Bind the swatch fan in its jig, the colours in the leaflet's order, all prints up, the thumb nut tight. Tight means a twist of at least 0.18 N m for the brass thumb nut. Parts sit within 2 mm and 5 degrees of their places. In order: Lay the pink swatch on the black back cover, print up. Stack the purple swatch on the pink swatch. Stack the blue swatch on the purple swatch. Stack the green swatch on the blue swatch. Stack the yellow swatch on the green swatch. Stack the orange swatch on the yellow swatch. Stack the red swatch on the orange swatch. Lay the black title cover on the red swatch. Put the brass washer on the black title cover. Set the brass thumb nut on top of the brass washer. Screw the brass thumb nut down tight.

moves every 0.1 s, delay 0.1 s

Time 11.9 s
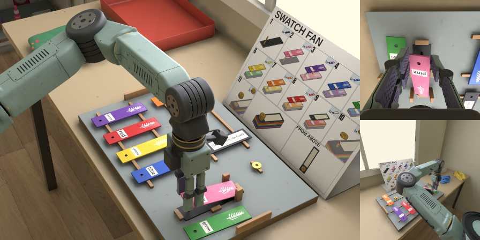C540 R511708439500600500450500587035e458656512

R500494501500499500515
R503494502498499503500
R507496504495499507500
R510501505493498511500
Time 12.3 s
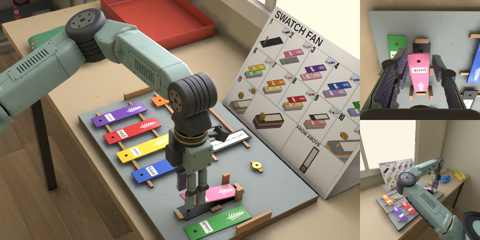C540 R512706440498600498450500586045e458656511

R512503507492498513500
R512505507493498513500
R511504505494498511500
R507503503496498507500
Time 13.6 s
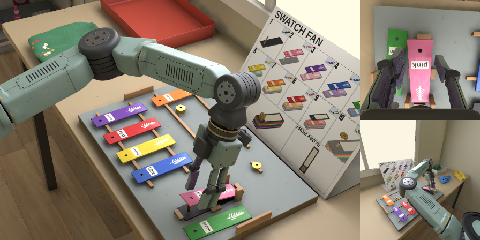C540 R518710443474595482445500584051e464666508

R500501500
hold
R500500500500500500479
R500500500
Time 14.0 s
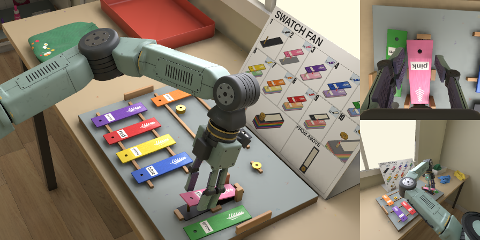C540 R518710443474595483445500584050e463666509

hold
hold
hold
hold
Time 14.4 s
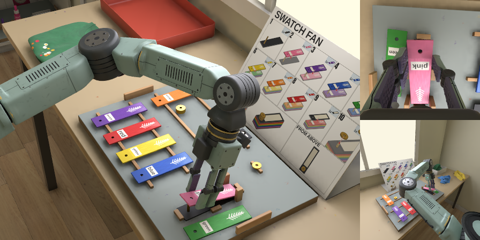C540 R518710443474595483445500584039e463666509

hold
hold
hold
hold
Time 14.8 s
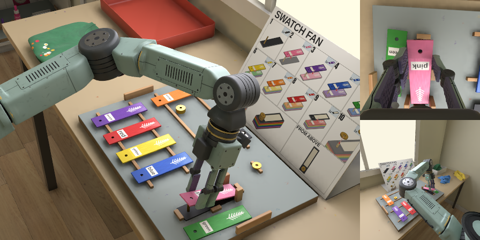C540 R518710443474595482445500584039e463666509

R499498500501501498500
R499497500503501496500
R498495500505502492500
R497495500507503489500
R496495500508503487500
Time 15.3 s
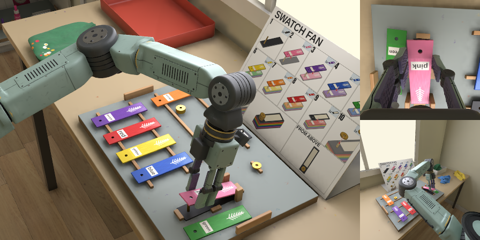C540 R517709443481597488447500585039e461662510

R497496500507502488500
R498497500505502490500
R498498500504501492500
R499499500503500495500
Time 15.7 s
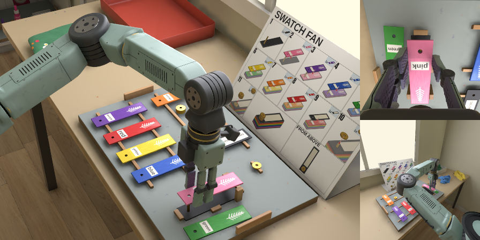C540 R516708443497600498450501587039e458657512

R500500500502500497500
hold
hold
hold
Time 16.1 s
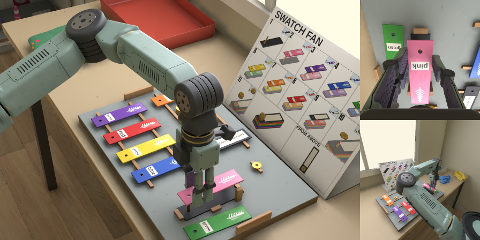C540 R516708443501600500450500587039e457656512

R500501500
R500503500
R500505500
R499505500
R499505500
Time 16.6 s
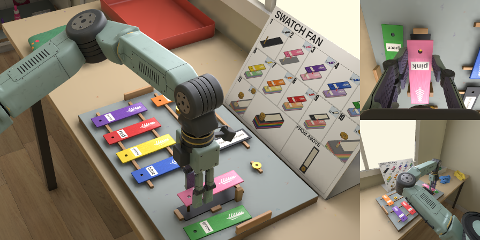C540 R516709443501600500450500587039e458657512

R500505500
R500506500
R500506500
R500505500
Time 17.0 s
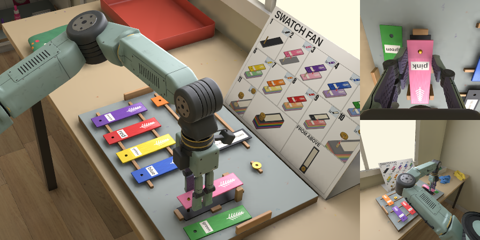C540 R516711443501600500450500587039e458658512

R500505500
R500505500
R500505500
R500505500
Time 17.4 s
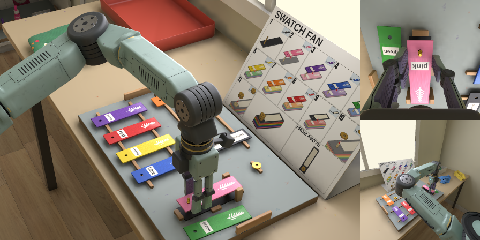C540 R516713443501600500450500587039e458658513

R500505500
R500505500
R500506500
R500506500
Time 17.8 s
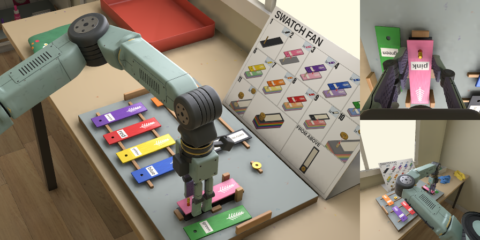C540 R516715443501600500450501587039e458660513

R500505500
R500505500
R500505500
R500505500
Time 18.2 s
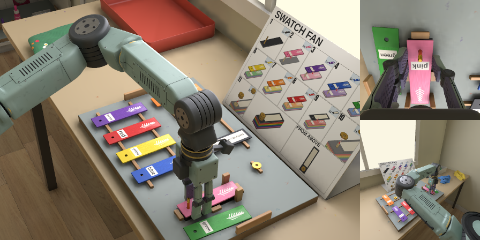C540 R516718443501600500450500587039e458661513

R500503500
R500500500
hold
hold
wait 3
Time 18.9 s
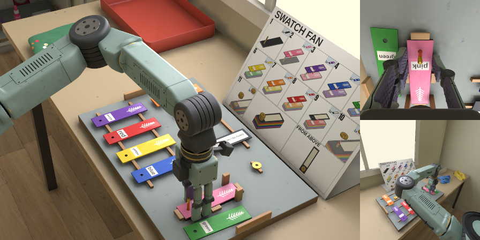C540 R516718443501600500450500587039e458661513

R500500500500500500510
R500500500500500500506
hold
hold
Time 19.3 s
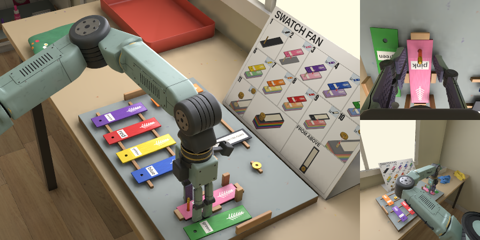C540 R516718443501600500450500587045e458661513

hold
hold
R500491500
R500481500500500500504
R499468502500502500500
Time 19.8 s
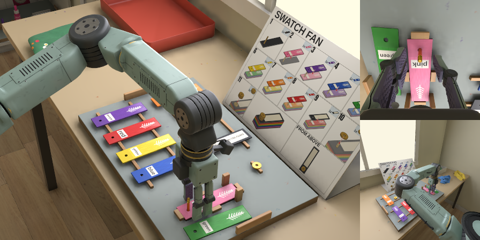C540 R516715443501600500450501587046e458659513

R495463506500507500500
R486468519500523500500
R476481533500539501500
R470491541500548501500
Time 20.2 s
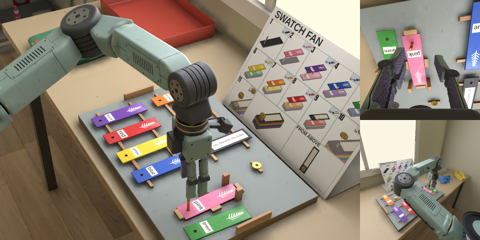C540 R510702450501600500478501598049e452656518

R469495541500550501500
R468498541501551500500e464509533
R468499542501551500500e462508530
R469500541501549501500e458502527
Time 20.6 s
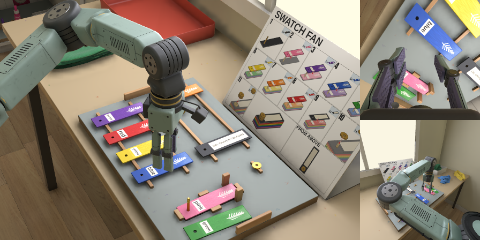C540 R497701467502600500548500588049e437660532

R469501541500549501500e453497524
R468502541501550501500e452499522
R469502540501550501500e454501518
R469504541501551501500e450500516
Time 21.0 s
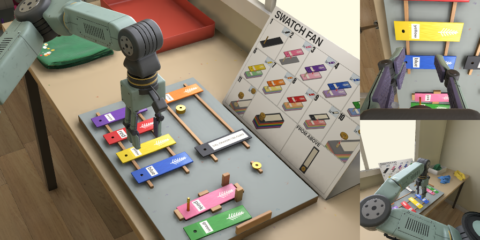C540 R485701484501600500594499535049e417660542

R469505541500549501500e449501513
R468506541500550501500e447504511
R469507541500550501500e449502506
R469509541501550500500e447499502
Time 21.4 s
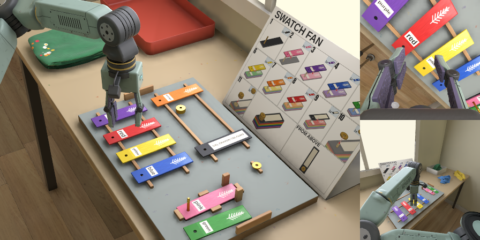C540 R472704501500600499594500465049e395661546

R471512538501547500500e452505501
R475515533501542500500e458506499
R480518526500533501500e470510499
R488517516500520501500
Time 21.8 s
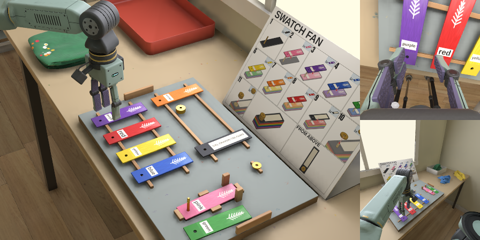C540 R461709515500600500558499419049e378664546

R494514508500510500500
R498508502501503500500
hold
hold
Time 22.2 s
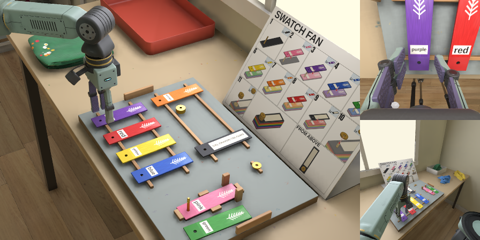C540 R459713517500600500551500414049e375667547

hold
R500506501
R499511501
R499511501
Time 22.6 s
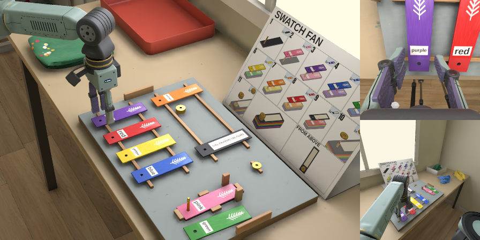C540 R459716517500600500551500414049e375669547

R500506500
R500502500500501500500
hold
hold
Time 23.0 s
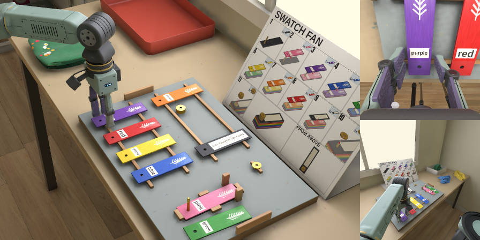C540 R459717517500600500551500414049e375669547

R500500500500500500481
hold
hold
hold
hold
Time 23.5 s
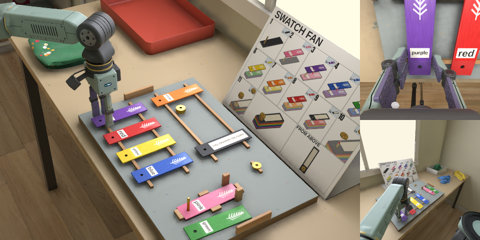C540 R459717517500600500551500414040e375669547

hold
hold
hold
hold
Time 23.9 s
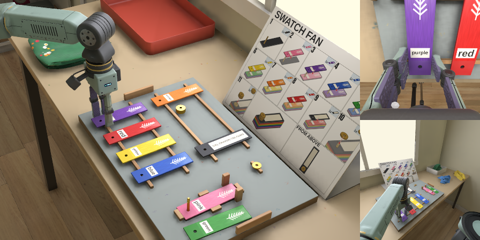C540 R459717517500600500551500414039e375669547

hold
R501493499
R503485496
R510477487
R518476477
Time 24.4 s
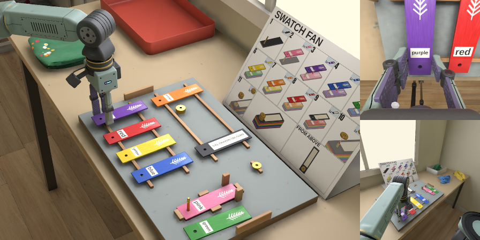C540 R460713516500600500551500414039e378666547

R525478467
R529483462
R531487459
R532490457
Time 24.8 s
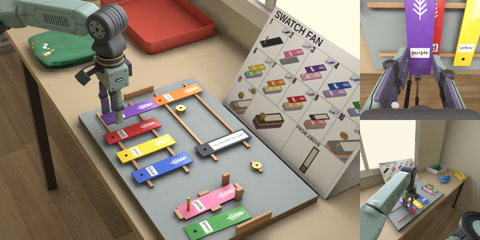C540 R471705502500600500551500414039e396658545

R532493458e547482487
R532494458
R532496457
R532497457e551499482
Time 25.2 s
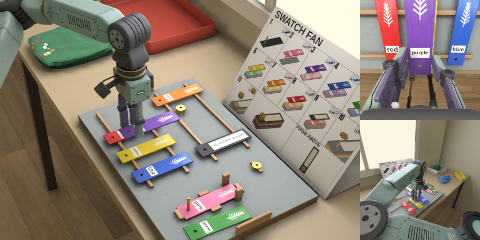C540 R484702485500600500551500414039e416651538

R532498457e553508481
R532499458
R532501458500501500500
R531502458
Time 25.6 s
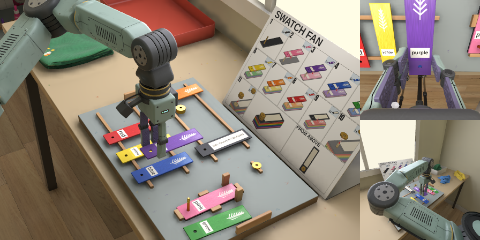C540 R497701467499600500550501414039e437652529

R532503457
R530505460
R526507465
R521509472
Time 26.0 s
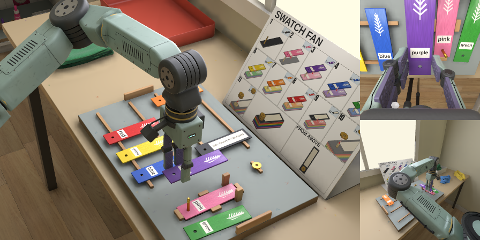C540 R510702450499600501550501413039e453652515

R514510482
R507510492
R503507498
hold
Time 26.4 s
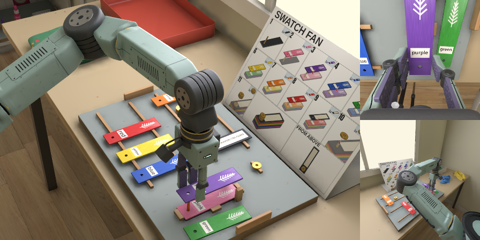C540 R515706443499600500550501413039e457654511

hold
hold
R500501500
R500503500500500499500
R500505500
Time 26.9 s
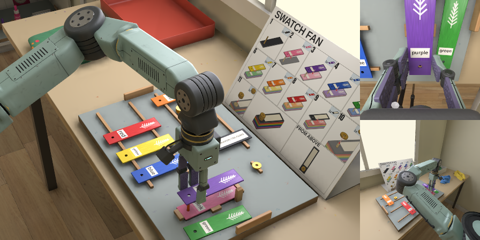C540 R515707443500600500550500413039e457654511

R500505500
R499505500
R500500500
hold
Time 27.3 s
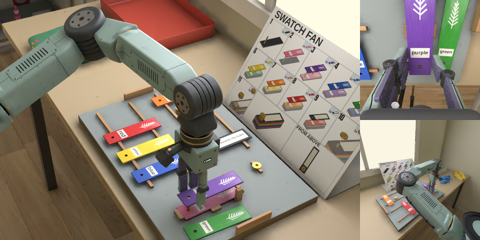C540 R515709443500600500550500413039e457655512

hold
hold
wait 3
R500499500
hold
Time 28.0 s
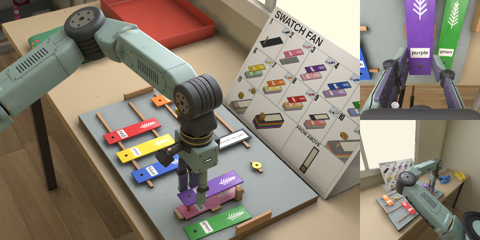C540 R515708443500600500550500413039e457655512

R500502500
R500505500
R500506500
R500505500
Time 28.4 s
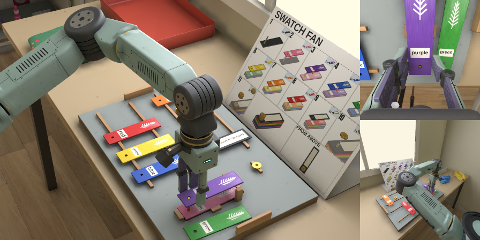C540 R515709443500600500550500413039e457655512

R500505500
R500505500
R500506500
R500505500
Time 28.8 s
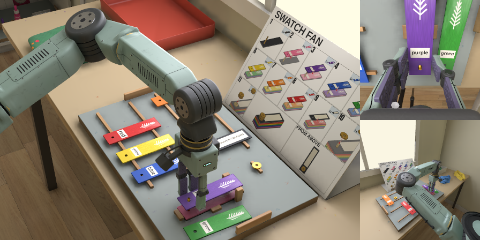C540 R515711443500600500550500413039e457656512

R500505500
R500505500
R500506500
R500506500
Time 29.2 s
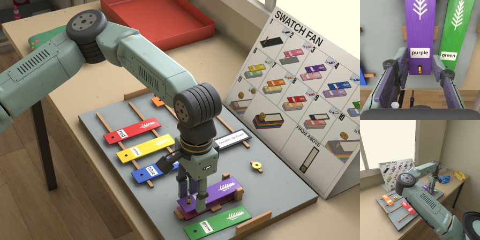C540 R515714443500600500550500413039e457657512

R500505500
R500505500
R500505500
R500505500
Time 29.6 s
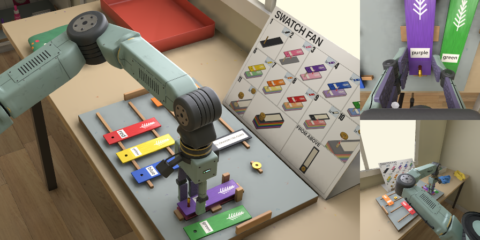C540 R515716443500600500550500413039e458658513

R500504500
R500503500
hold
hold
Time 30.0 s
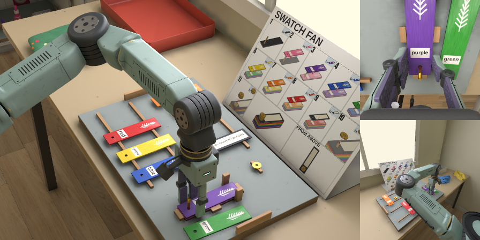C540 R515717443500600500550500413039e458659513

R500500500500500500510
hold
hold
hold
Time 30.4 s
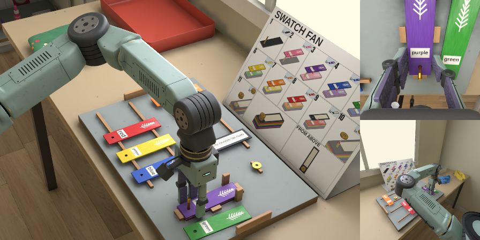C540 R515717443500600500550500413046e458659513

hold
hold
R500490500
R499480501
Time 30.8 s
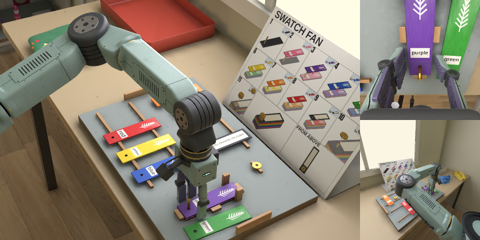C540 R515716443500600500550500413049e458658513

R494470506
R485467514
R474474527500499500500
R464488536
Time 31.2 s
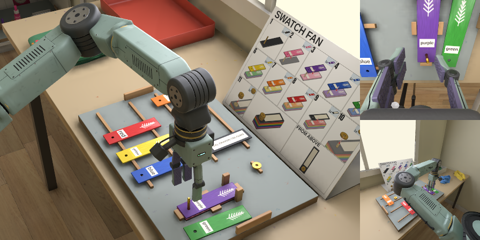C540 R509704449501600500550500414049e451653517

R460501539
R461508538
R466515534
R474519526500500502500
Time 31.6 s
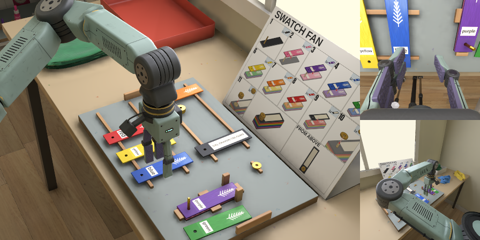C540 R494706464501600500551499414049e434655532

R484520516
R493517507
R497511502
hold
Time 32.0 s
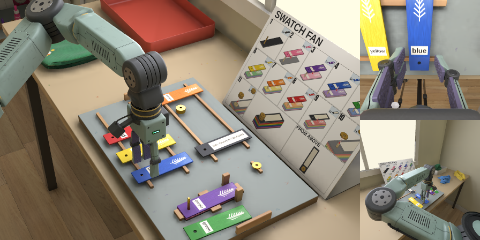C540 R489713468500600500551500414049e430658536

hold
hold
R500506500
R499512500
R499511500
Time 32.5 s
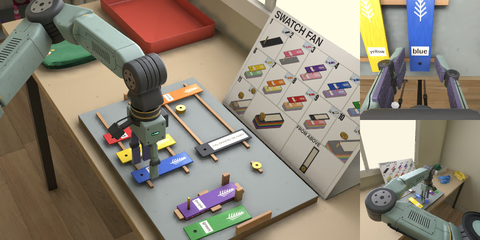C540 R489714468500600500551500414049e430659536

R499507500
hold
R500501500
R500500500500500500481
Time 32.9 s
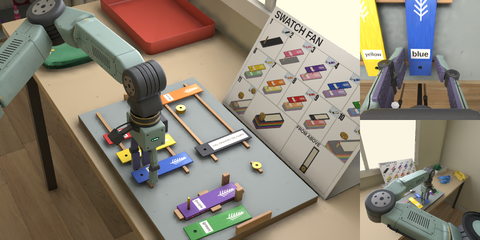C540 R489717468500600500551500414049e430660536

hold
hold
hold
hold
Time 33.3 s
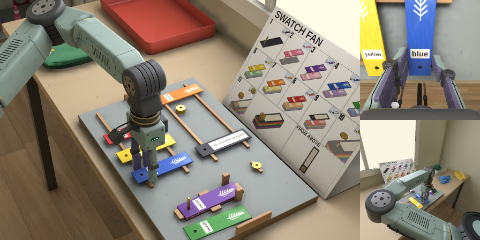C540 R489717468500600500551500414040e430660536

hold
hold
hold
hold
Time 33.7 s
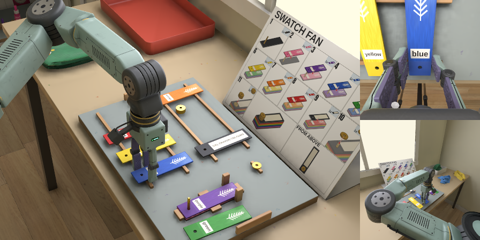C540 R489717468500600500551500414039e430660536

hold
R501493500
R503484498
R510476490
R519473481
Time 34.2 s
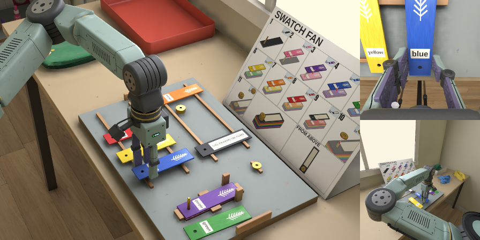C540 R491711467500600500551500414039e431658535

R528477473
R534483468
R537490465
R537495465
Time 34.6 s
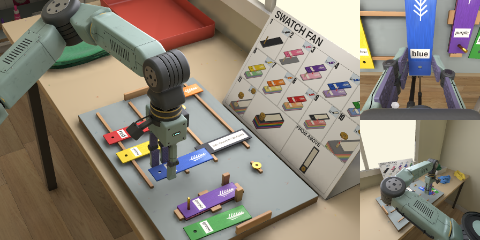C540 R504704454499600500551501414039e446653522

R532501470
R526505476e522499475
R517508484
R509509491
